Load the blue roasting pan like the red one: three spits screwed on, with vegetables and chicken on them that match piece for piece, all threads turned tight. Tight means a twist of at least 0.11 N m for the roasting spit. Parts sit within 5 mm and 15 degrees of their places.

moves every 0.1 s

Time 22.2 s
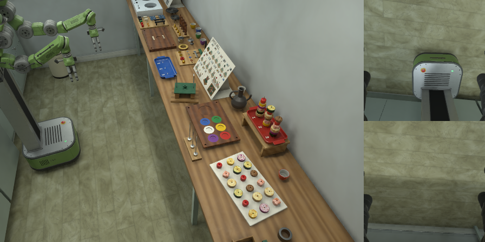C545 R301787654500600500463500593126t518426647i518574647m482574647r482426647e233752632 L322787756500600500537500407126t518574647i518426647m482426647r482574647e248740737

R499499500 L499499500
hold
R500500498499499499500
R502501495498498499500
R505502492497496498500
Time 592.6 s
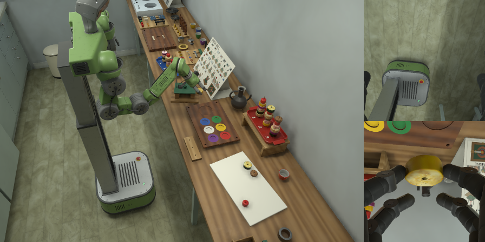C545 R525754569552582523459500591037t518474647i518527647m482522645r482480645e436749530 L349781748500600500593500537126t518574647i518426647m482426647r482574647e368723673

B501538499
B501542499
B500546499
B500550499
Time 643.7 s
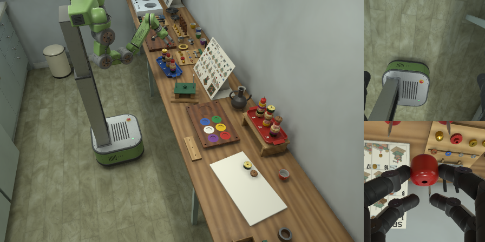C545 R476759716552582522460501592026t518479646i518521647m482514645r482486644e398753657 L310782865500600500592500539126t518574647i518426647m482426647r482574647e330723790

R477516551
R478516549
R479515545
R483511534
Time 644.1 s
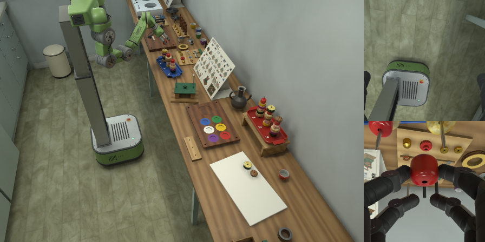C545 R467766738552582523459500591026t518479646i518521647m482514645r482486644e397753666 L310782865500600500592500539126t518574647i518426647m482426647r482574647e331723790

R489507523
R494503511
hold
hold
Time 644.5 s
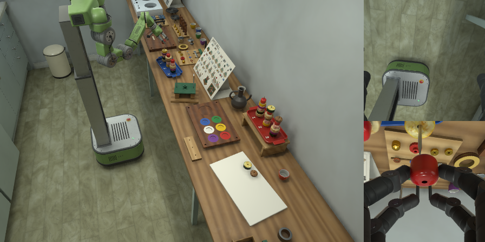C545 R465768742552582523459500591026t518479646i518521647m482514645r482486644e396753670 L310782865500600500592500539126t518574647i518426647m482426647r482574647e331723790

hold
hold
hold
R500499498
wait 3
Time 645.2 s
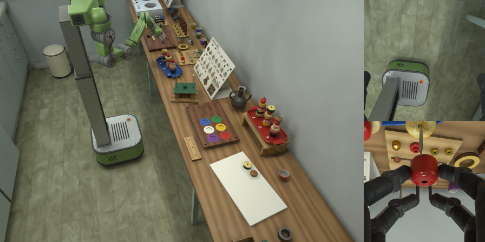C545 R465768742552582523459500591026t518479646i518521647m482514645r482486644e396753669 L310782865500600500592500539126t518574647i518426647m482426647r482574647e331723790

R501504497
R502509496
R501511497
R500512498
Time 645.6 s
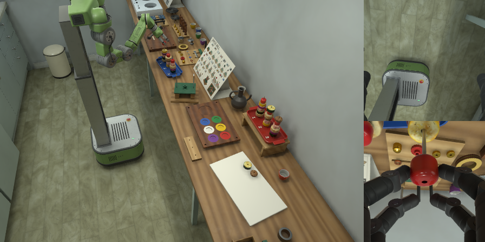C545 R466771741552582523459500591026t518479646i518521647m482514645r482486644e396754668 L310782865500600500592500539126t518574647i518426647m482426647r482574647e331723790

R499519498
R499524498
R499522499
R499517499t500504499i500494499
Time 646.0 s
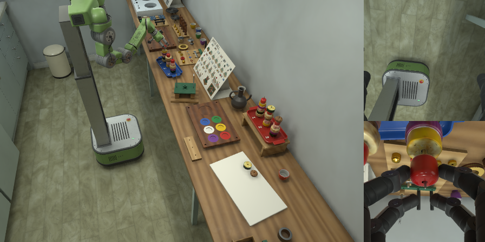C545 R466779741552582523459500591026t518479646i518521647m482514645r482486644e395758666 L310782865500600500592500539126t518574647i518426647m482426647r482574647e331723790

R499509499t500501500i500498500
Rt500499500i500501500m500501500r500499500
Rt500499500m500502500r500498500
Rt500498499i500502499m500503500r500497500
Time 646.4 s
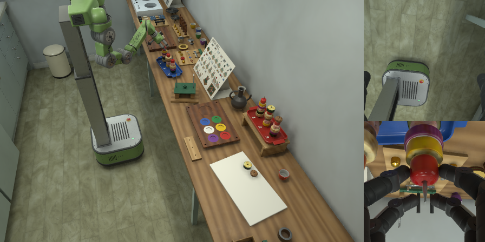C545 R466783741552582523459500591030t518478647i518523647m482515645r482485645e394759666 L310782865500600500592500539126t518574647i518426647m482426647r482574647e331723790

Rt500498499i500502499m500503500r500497500
Rt500495500i500505500m500508501r500493501
Rm500510501r500491501
Ri500503500m500509501r500492501
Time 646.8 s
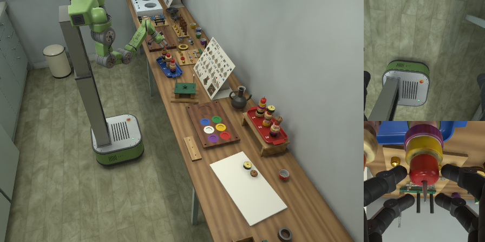C545 R466783741552582523459500591038t518473646i518527647m482522645r482478645e394759666 L310782865500600500592500539126t518574647i518426647m482426647r482574647e330723790

Rm500506501r500494501
hold
Rr500498501
hold
hold
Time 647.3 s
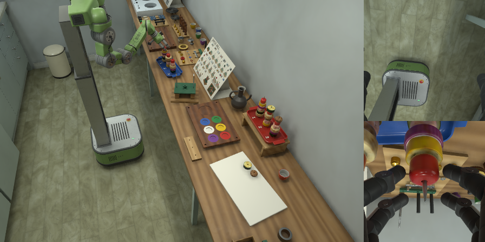C545 R466783741552582523459500591040t518472647i518528647m482527646r482472647e394759666 L310782865500600500592500539126t518574647i518426647m482426647r482574647e331723790

R492491495
R485480491t500497500i500503500m500503500r500497500
R484464487t500495500i500505500m500506500r500495500e496493500
R491454483500501500500
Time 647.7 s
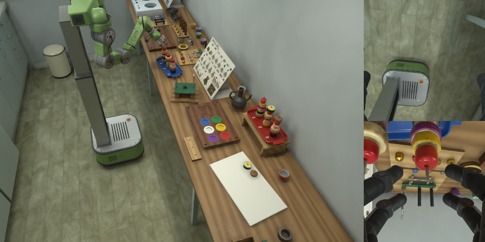C545 R461772738552582524459500591047t518469647i518531647m482531646r482469647e392758664 L310782865500600500592500539126t518574647i518426647m482426647r482574647e330723790

R510460472500505500500
R530474459499508500500t500499500
R542483453499509500500
R544486453500509500500
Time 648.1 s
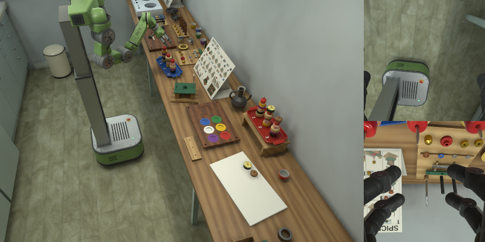C545 R474761720554582518469500595050t518467647i518533647m482533646r482467647e396753662 L310782865500600500592500539126t518574647i518426647m482426647r482574647e330723790

R543487453500509500500
R542487453500509500500
R540487455499509499500
R537488459499509499500
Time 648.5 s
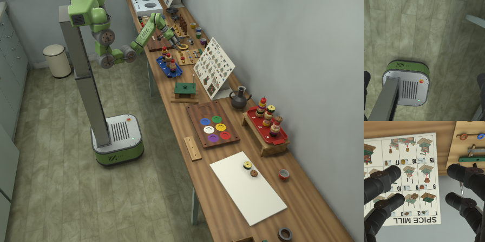C545 R492756701556582510482500598050t518467647i518533647m482533646r482467647e404750658 L310782865500600500592500539126t518574647i518426647m482426647r482574647e330723790

R529491467500507499500
R519494477500504499500
R509497488500502500500
hold
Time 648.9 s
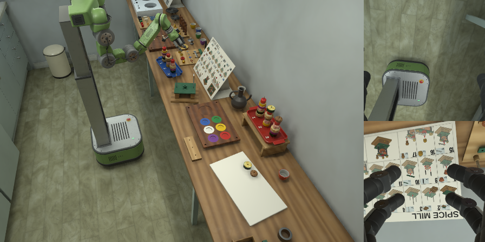C545 R499754692556582507487500599050t518467647i518533647m482533646r482467647e410747657 L310782865500600500592500539126t518574647i518426647m482426647r482574647e330723790

hold
hold
hold
hold
B500499500
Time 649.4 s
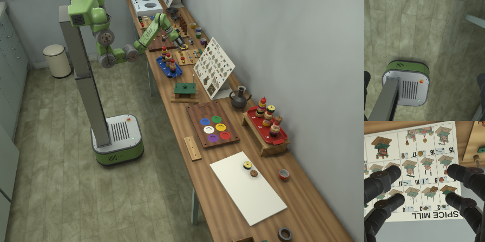C545 R499754693557582507488500599050t518467647i518533647m482533646r482467647e410747657 L310782865500600500592500539126t518574647i518426647m482426647r482574647e330723790

B500494500
B501488500
B502481500
B502475499
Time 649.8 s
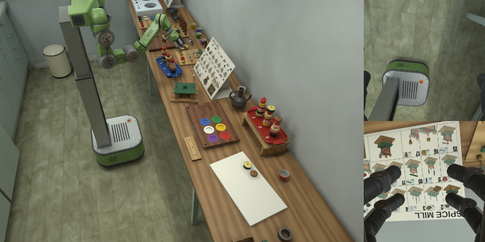C545 R500753689557582507488500599050t518467647i518533647m482533646r482467647e411748652 L311782861500600500592500539126t518574647i518426647m482426647r482574647e332723786

B502468499
B502463499
R499499498 B503458500
B504453499
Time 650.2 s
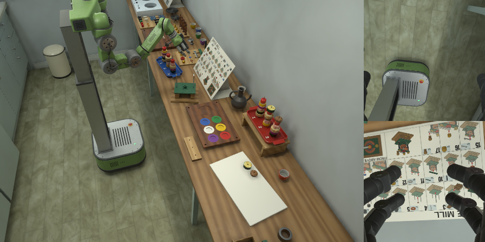C545 R506754673557582507488500599050t518467647i518533647m482533646r482467647e417748637 L318782846500600500592500538126t518574647i518426647m482426647r482574647e338723771

B504448499
B504443499
B504439499
B504436499
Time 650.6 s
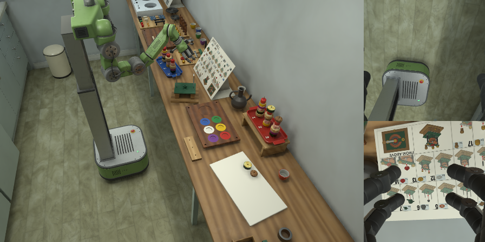C545 R514754654557582507488500599050t518467647i518533647m482533646r482467647e426747614 L326782827500600500592500538126t518574647i518426647m482426647r482574647e347723748

B504433499
B505431499
B505430498
B505428498
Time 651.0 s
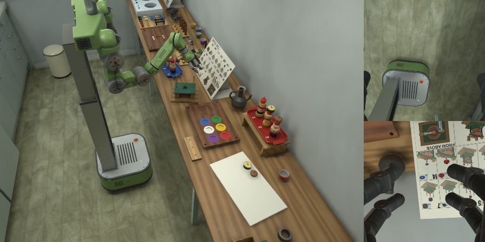C545 R526753621557582507489500599050t518467647i518533647m482533646r482467647e436747586 L338782795500600500593500538126t518574647i518426647m482426647r482574647e358723721

B505427499
B506427499
B505428499
B505429499
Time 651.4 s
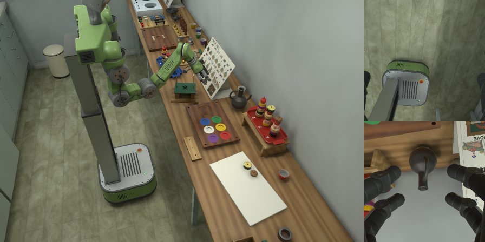C545 R537754591557582506489500599050t518467647i518533647m482533646r482467647e447747556 L350781766500600500593500537126t518574647i518426647m482426647r482574647e370723691

B505430499
B505433499
B504435499
B504439498
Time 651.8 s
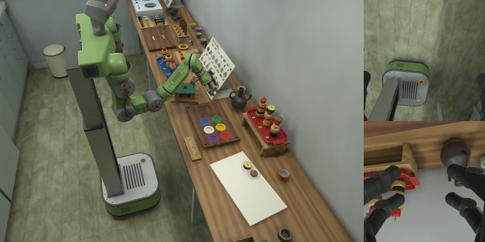C545 R547754563557582506489500599050t518467647i518533647m482533646r482467647e457747528 L361781738500600500593500537126t518574647i518426647m482426647r482574647e380723663

B504442498
B504447499
B504451500
B503456500
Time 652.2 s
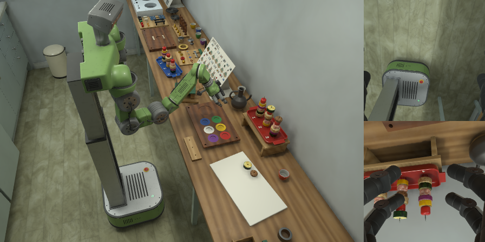C545 R555754542557582506489500599050t518467647i518533647m482533646r482467647e465747506 L369781718500600500593500537126t518574647i518426647m482426647r482574647e389723641

B502462499
B502467499
B502474499
B502480500
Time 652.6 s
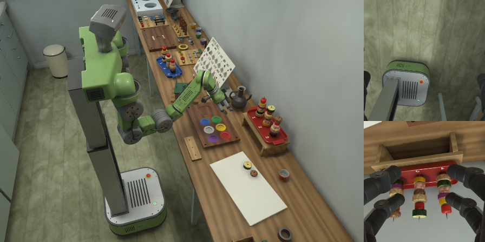C545 R561754525557582506490500599050t518467647i518533647m482533646r482467647e470747492 L375781702500600500593500536126t518574647i518426647m482426647r482574647e394723627

B501486500
B501492500
hold
hold
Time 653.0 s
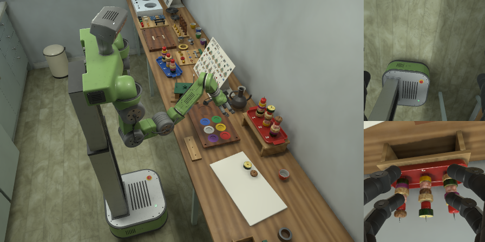C545 R562754521557582506490500599050t518467647i518533647m482533646r482467647e472747488 L377781698500600500593500536126t518574647i518426647m482426647r482574647e396723623

hold
hold
hold
hold
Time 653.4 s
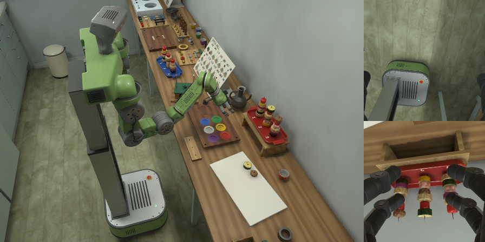C545 R562753522557582506490500599050t518467647i518533647m482533646r482467647e472747488 L377782699500600500593500536126t518574647i518426647m482426647r482574647e396723623

hold
hold
hold
R505507489500503500500
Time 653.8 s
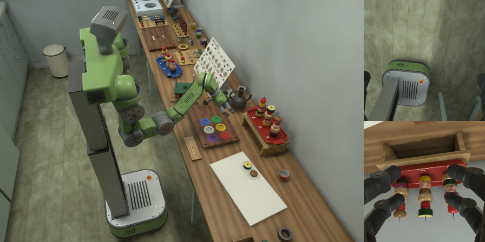C545 R562754522557582506490500599050t518467647i518533647m482533646r482467647e472747488 L377782698500600500593500536126t518574647i518426647m482426647r482574647e396723623

R512516476500507500500
R519525463500511500500
R524531455500514500500
R527535450500516499500
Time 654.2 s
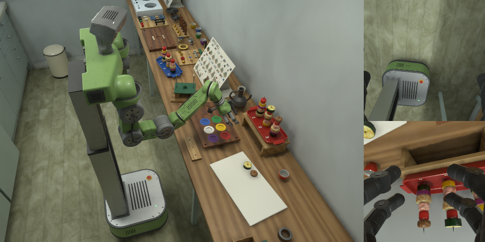C545 R568762510557582499502500600050t518467647i518533647m482533646r482467647e473751484 L377782698500600500593500536126t518574647i518426647m482426647r482574647e396723623

R527535450500516499500
R526536450500516499500
R527535450500516499500
R527535449500516499500
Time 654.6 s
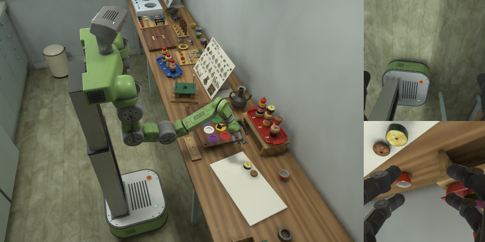C545 R581780486554582484529500596050t518467647i518533647m482533646r482467647e477756479 L377782698500600500593500536126t518574647i518426647m482426647r482574647e396723623

R527535449500516499500
R526535450499515499500
R524533454499515499500
R519526463500512499500
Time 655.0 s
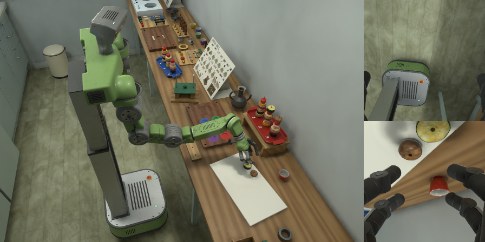C545 R592795464549582472550500587050t518467647i518533647m482533646r482467647e486756474 L377782698500600500593500536126t518574647i518426647m482426647r482574647e396723623

R513517474500508499500
R506507487
R501501496
hold
